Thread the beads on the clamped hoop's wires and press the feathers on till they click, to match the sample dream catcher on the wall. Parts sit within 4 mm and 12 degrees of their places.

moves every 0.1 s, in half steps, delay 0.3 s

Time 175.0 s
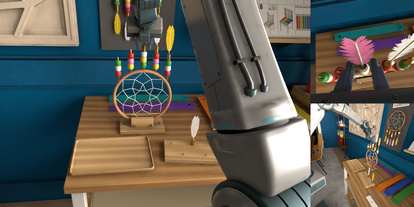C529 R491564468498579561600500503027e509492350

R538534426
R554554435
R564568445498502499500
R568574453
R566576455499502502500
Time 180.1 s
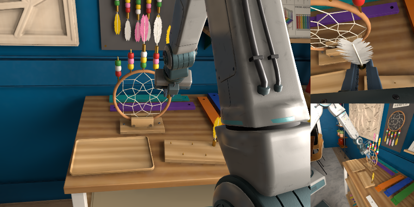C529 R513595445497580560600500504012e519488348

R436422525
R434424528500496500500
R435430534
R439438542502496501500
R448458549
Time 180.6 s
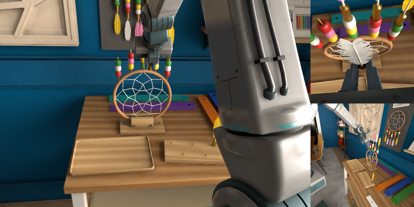C529 R496573450494580560600500509012e515484341

R463482552
R476500545
R489508532
R497508518
hold
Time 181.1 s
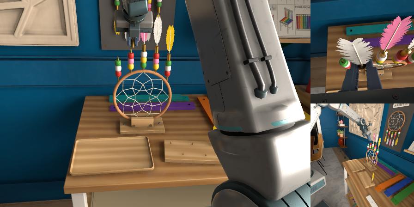C529 R481559462493580560599500512012e510489346

hold
hold
hold
R500506500
R500510500
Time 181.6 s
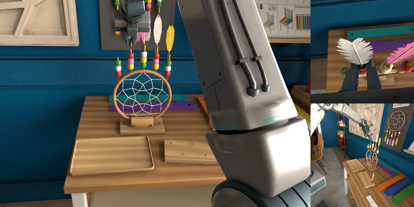C529 R480560466492580560599501512012e508492350

R500512500
R500512500
R500512500
R500512500
R498510499
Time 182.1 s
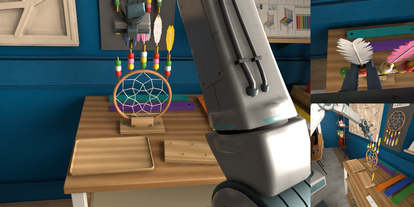C529 R480561466492579560599501512012e508492350

R498510499
R498510499
R500512500
R498514499498500499500
R498510499
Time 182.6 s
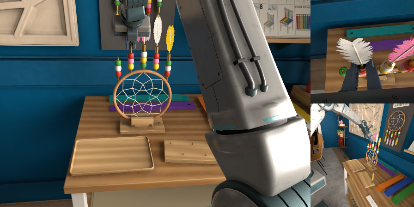C529 R480564467492579560599501512012e508492351

R498508499
R500510497
R500510497
R500512497
R500516497
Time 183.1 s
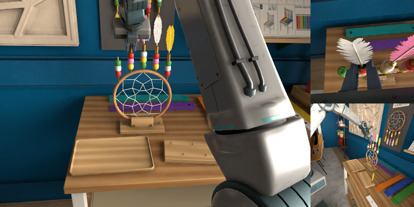C529 R480566467493580560599500512012e507493351

R500518497
R500522497
R498502499498500499500
hold
hold
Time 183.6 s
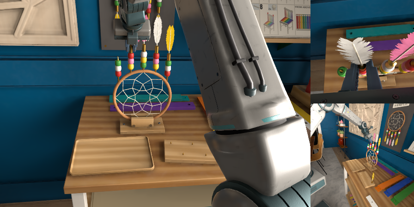C529 R480566467492579561599500512012e507493351

hold
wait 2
R500500497498500499500
R500498497
hold
hold
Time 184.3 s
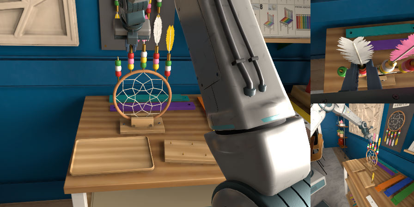C529 R480566467493579560599500512012e507493351

R498502499500500500500
hold
hold
hold
R498502499500500500515
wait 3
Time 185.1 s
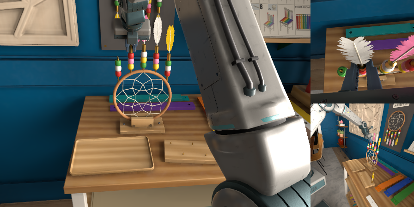C529 R480566467493580560599500512012e507493351

R502500494
R504496475
R511496456
R528506439
R550526433
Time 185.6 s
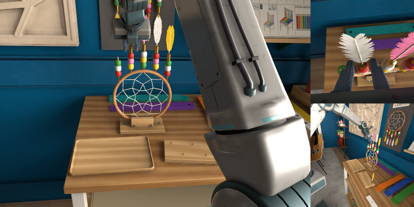C529 R480566465493580560599500512027e507493351

R570548440500502500500
R580560453500504500500
R585568464498504499500
R587568468498506499500
R586568469
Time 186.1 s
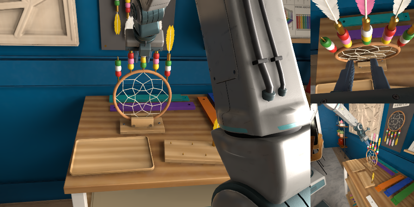C529 R492572450493579561599500511027e513485340

R584568468500506500500
R585568466500506500500
R585568466498504499500
R587568468497506500500
R584568468499506502500
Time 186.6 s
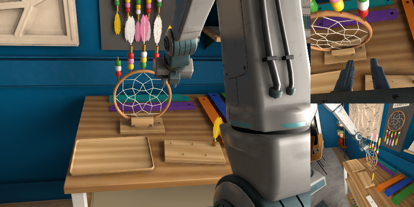C529 R516590441497579561600500506027e522484342

R584568468500506500500
R584568468
R581572468500504500500
R577574470500506500500
R568578473
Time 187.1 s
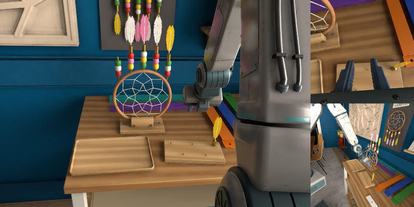C529 R539608433500580560600500501027e535487350

R556578479500502500500
R534572485
R513560492
R498544499
R489526502
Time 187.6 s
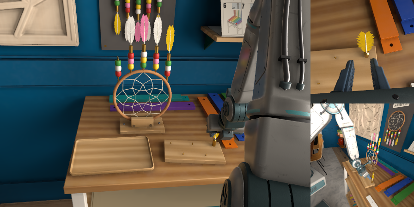C529 R559628426501580560600501498027e549498362

R483512500
hold
hold
hold
hold
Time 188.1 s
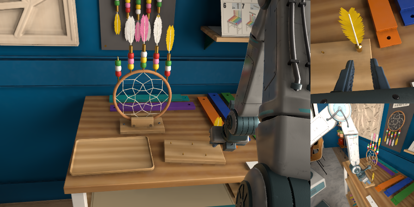C529 R560636425501580560600500498027e548505369

hold
R502504501
R500504503
hold
hold
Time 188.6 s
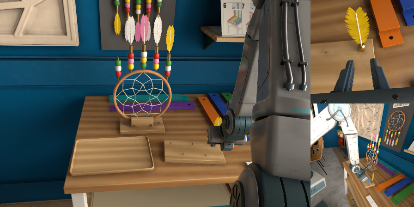C529 R560636425501580560600500498027e548505369

hold
R488512513
R491522528
R491528538
R492526541
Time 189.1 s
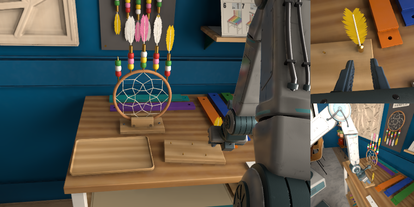C529 R560636425501580560600500498027e547505369

R494520535
R496514525
R496508512
hold
R494504501
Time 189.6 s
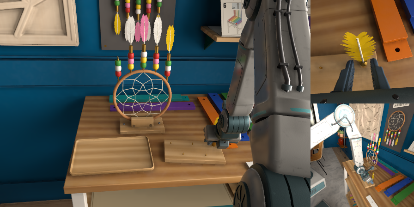C529 R559641435501580560600500498027e546511374

hold
hold
hold
R493504500
R490504500
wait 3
